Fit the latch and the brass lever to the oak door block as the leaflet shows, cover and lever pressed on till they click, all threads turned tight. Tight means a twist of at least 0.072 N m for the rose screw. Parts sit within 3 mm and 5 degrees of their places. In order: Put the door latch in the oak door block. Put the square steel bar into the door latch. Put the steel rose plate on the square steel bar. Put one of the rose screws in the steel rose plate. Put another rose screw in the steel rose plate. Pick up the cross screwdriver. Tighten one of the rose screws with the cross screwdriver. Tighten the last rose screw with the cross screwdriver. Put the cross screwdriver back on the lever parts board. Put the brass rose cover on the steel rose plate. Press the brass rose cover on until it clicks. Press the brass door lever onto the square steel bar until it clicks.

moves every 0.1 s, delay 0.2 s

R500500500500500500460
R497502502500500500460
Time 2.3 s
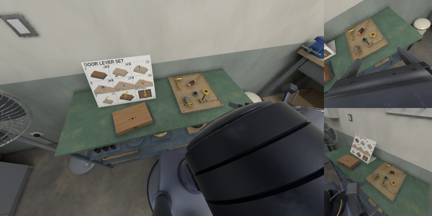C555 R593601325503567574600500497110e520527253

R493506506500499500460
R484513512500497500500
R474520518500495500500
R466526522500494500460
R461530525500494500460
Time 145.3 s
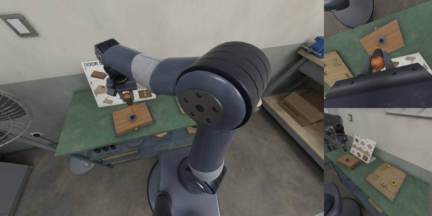C555 R460606335500600500406500466031e521528279

R501500501500444500500
R501499501500444500500
R501499500501444500500
R500499500501443500500
R500499500500442500500
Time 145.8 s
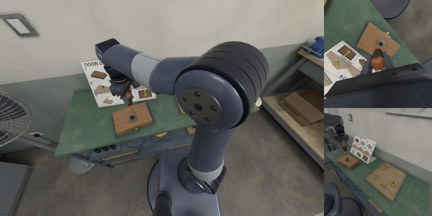C555 R460606335500600500485500401031e520528280

R500500500500443500500
R501500499500447500500
R501499499500468500500
R501499500500489500500
hold
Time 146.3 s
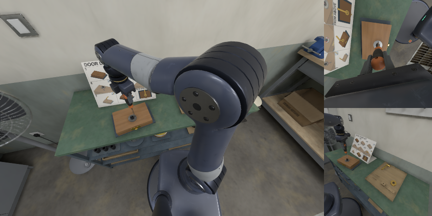C555 R459606335500600500579500439031e520529280

hold
R501503499
R501506499500503500500
R501505500500519500500
R502503500500536500500
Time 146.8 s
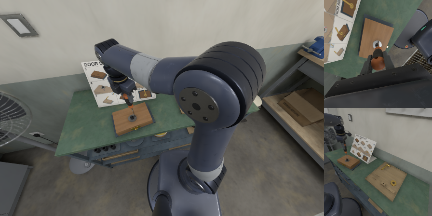C555 R459606335500600500585500447031e520529280

R502503500500545500500
R502503499500546500500
R502503499500546500500
R502503499500545500500
R502503500500539500500
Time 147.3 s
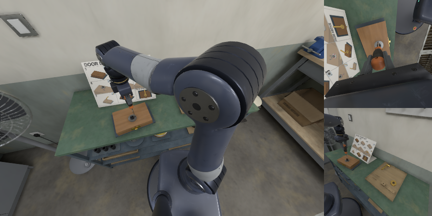C555 R459607335500600500538500408031e520529280

R501503500500534500500
R501503500500530500500
R501503499500529500500
R502503499500529500500
R502503499500529500500
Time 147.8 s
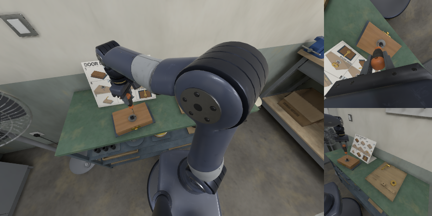C555 R459607335500600500469500405031e520528280

R501503500499530500500
R501503500499529500500
R501503499500529500500
R501503499500530500500
R501503499499529500500
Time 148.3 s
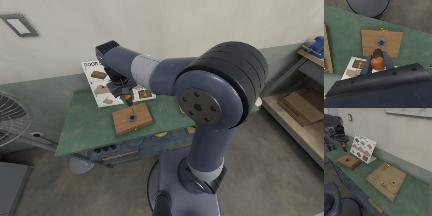C555 R460607335500600500424500434031e520528280

R501503499499529500500
R501503499500530500500
R501503499500529500500
R501503499499529500500
R501503500499529500500
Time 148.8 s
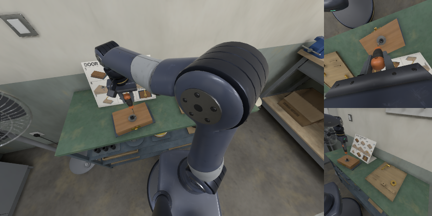C555 R459607335501600501401501483031e520528280

R501503499499522500500
R501499500500499500500
hold
hold
hold
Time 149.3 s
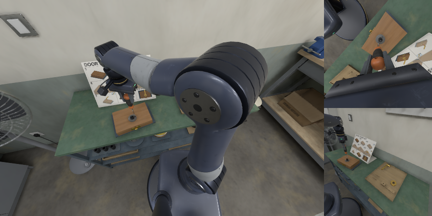C555 R459607335501600501401501517031e520529280

hold
R501492499
R501484499
R501476500
R503471501500499500500
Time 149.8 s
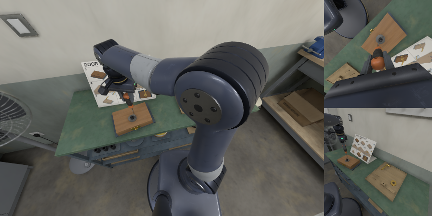C555 R459605335501600500401501514031e520528279

R512473507500492497500
R523480515500485493500
R530492521499481490500
R535501525498478489500
R538507527497477489500
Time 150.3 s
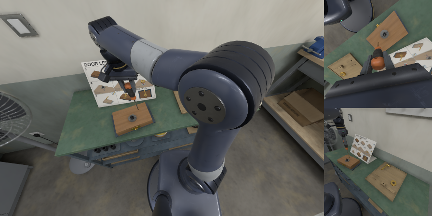C555 R466593339507600501400507498031e521528279

R539508528497476490500
R539509530496476490500
R540509532496476490500
R542510534496476490500
R543510535497476490500
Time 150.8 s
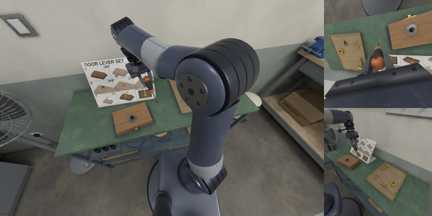C555 R486597355526596502414524454031e521530286

R545510537497476490500
R545510537497476490500
R546511538497476490500
R546511539496476490500
R545511538496476490500
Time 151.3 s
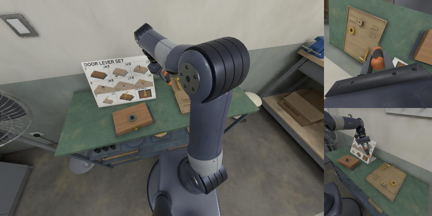C555 R510603375541591510449532420031e523532294

R544510537496476490500
R543510536496476490500
R543511537496475490500
R541511535496476490500
R539510534497476489500
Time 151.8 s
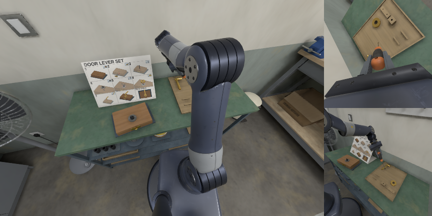C555 R534609396550584523496528404031e527536304

R536509533497476489500
R535510533496476489500
R534510532497477488500
R532511530497477488500
R529512527497478488500
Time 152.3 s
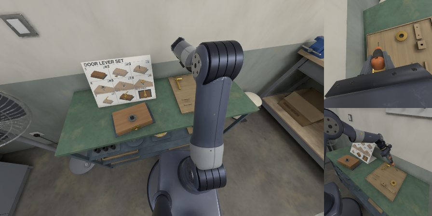C555 R554615415552576539543516411031e533540312

R526514524498480488500
R518519517499486491500
R510523510499491495500
R504520504
R501515500
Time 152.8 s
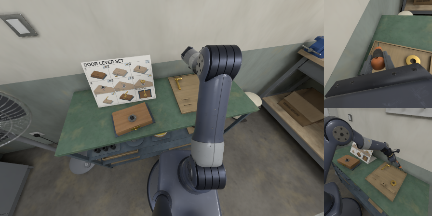C555 R567624427551568552572500430031e539546320

R499507499
R500503499
hold
R500500499
hold
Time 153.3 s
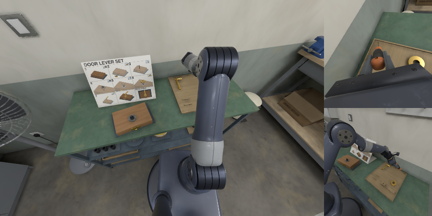C555 R568630428550568553573499432031e540549323

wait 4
R500498498
hold
hold
hold
R500503499501500500506
R500506499
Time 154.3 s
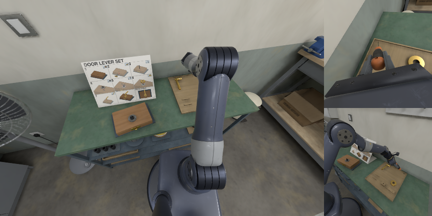C555 R568630428550568553573500432031e540549323

R500506499
R499503497
R497504495
R496507494
R495511493
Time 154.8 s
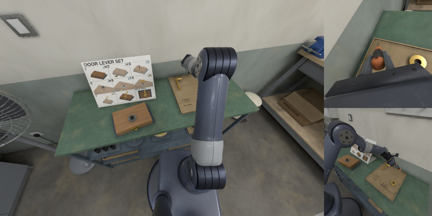C555 R568632427550567554573500432031e540549323

R494513492499500501506
R494515492
R494517492
R494518493
R494519493
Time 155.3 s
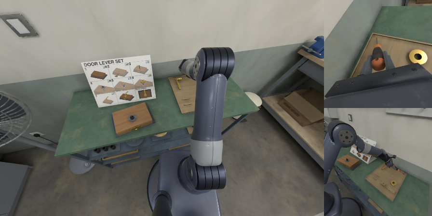C555 R564639424550568554573500432032e538550324

R495519494
R496519494
R497517495
R498516496
R499514497
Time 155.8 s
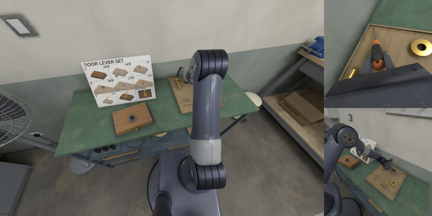C555 R561649421550568554573500432032e536553327

R499510498
R500507498
R500505499
hold
hold
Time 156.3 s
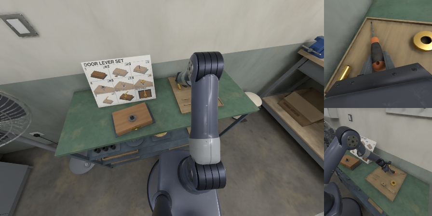C555 R561656420550568554573500432032e536556329

hold
R501499499500500500514
hold
hold
R500499499
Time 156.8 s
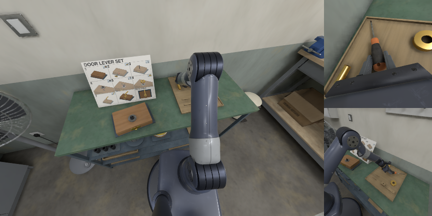C555 R561656420550567554573500432039e536556330

hold
hold
R498494496
R496488494500500500532
R494482491
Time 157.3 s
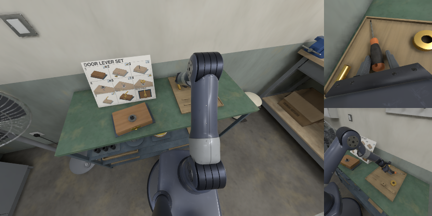C555 R560656420550568554573500432046e536556330

R494479488
R500474480500501500500
R511473471499503501500
R526481465499504501500
R537491463499504500500
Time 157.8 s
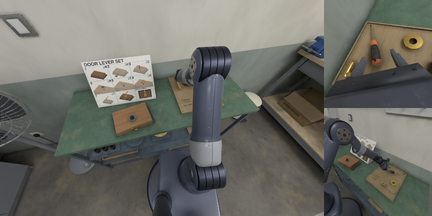C556 R559645412551568553573500431077e535548322

R542499465500504500500
R540505471500504500500
R532512484500503500500
R523518497500502500500
R515517502
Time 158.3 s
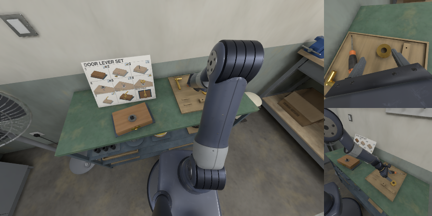C555 R578643395554569549567500426078e543539311

R508511503
R503506502
R501502501
hold
hold
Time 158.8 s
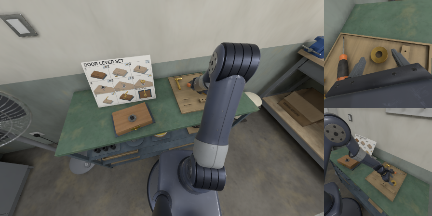C555 R584650396554569548567500425078e547543316

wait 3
R503503501
R506507503
R507509504
R506509504
R505509504
R504507503
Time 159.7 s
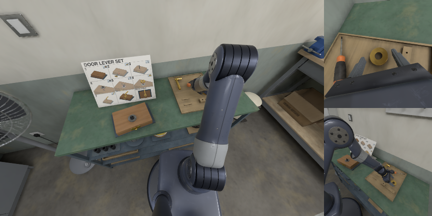C555 R586653398554569548567500425078e548545319

R503505501500501500500
R503502501
hold
hold
R500500499500500500460
